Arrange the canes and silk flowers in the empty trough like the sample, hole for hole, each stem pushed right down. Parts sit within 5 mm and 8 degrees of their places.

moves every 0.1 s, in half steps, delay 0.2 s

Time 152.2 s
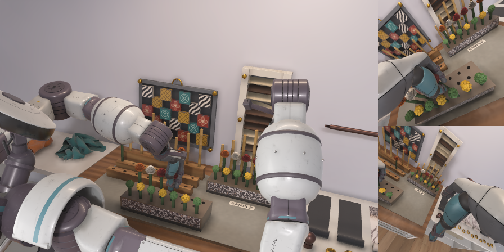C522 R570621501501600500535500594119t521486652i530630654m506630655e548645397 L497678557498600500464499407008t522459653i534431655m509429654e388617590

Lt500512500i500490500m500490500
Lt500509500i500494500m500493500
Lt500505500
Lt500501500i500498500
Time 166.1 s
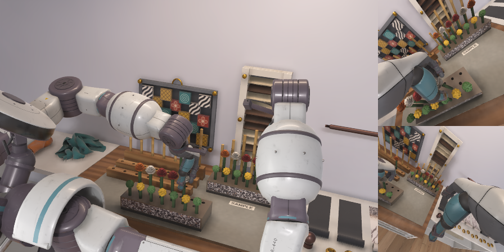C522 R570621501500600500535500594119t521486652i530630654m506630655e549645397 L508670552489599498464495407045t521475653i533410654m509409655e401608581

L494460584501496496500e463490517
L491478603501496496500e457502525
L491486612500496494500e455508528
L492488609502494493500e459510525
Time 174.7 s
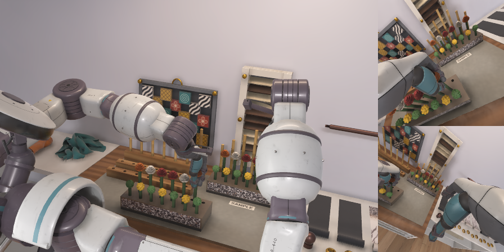C522 R570621501501600500535500594119t521486652i530630654m506630655e548645397 L517671548500600499464499407000t522450652i534429655m508435653e405611579

L499528496
L500520498
hold
hold
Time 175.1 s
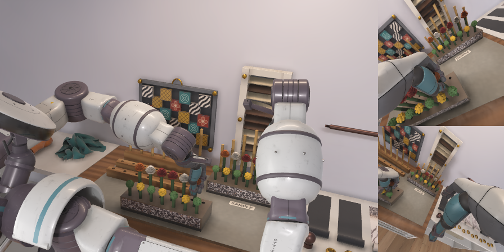C522 R570621501500600500535500594119t521486652i530630654m506630655e549645397 L517678547500600502464502407000t522450652i534429655m508436653e406613578

L500504502t501493498i499505498
hold
Lt501494498
Lt500501500i500499500m501495501
Lt500514501i501488501m501486501
Lt500524501i500484500m501480501
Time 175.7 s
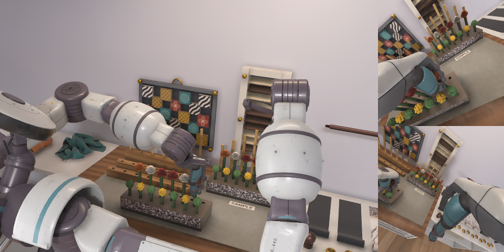C522 R570621501501600500535500594119t521486652i530630654m506630655e549645397 L517678548501600502464502407000t522450652i534430654m508436653e406613579

Li499486500m500482501
Lt500514500i499489500m500484501
Lt500505500i500494500m500492501
Li500498500
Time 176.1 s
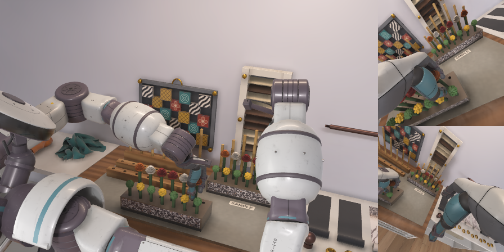C522 R570621501501600500535500594119t521486652i530630654m506630655e549645397 L517679548500600502464502407032t522469653i534415654m509418654e406614579

hold
hold
L500498500
L500480500
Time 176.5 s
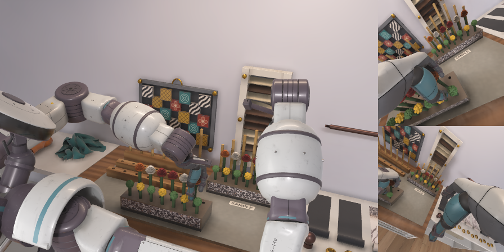C522 R570621501501600500535500594119t521486652i530630654m506630655e549645397 L517679548500600502464502407044t521474653i533410655m509410655e406614579

L500460500
L500434500e494464491
L499420504e489456490
L494418524e481458497
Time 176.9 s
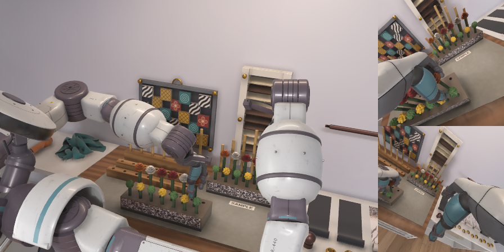C522 R570621501500600500535500594119t521486652i530630654m506630655e549645397 L517675548501600502464502407044t521474653i533410655m509410655e406612578

L488432550500498500500
L483450582500494500500
L479466604500492500500
L477476613500490500500e453496526
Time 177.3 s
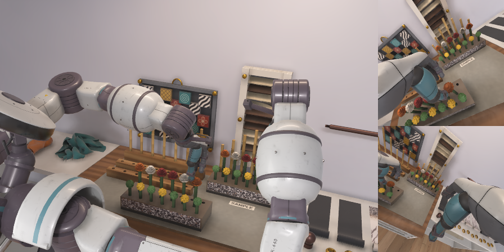C522 R570621501500600500535500594119t521486652i530630654m506630655e548645397 L515659552500600502464502407044t521474653i533410655m509410655e402604578

L476480611500490500500e454496524
L476482611500490500500e458502523
L476484611500488500500e462502520
L477484613500488500500e467502516
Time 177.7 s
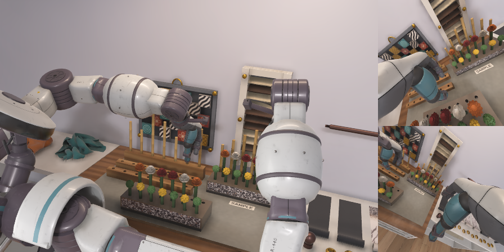C522 R570621501501600500535500594119t521486652i530630654m506630655e548645397 L511653574500600501470501404044t521474653i533410655m509410655e392604583

L477484613500488500500e469506516
L476486611500488500500e477508514
L476486611502488500500e476506512
L476488611502488500500e482504509
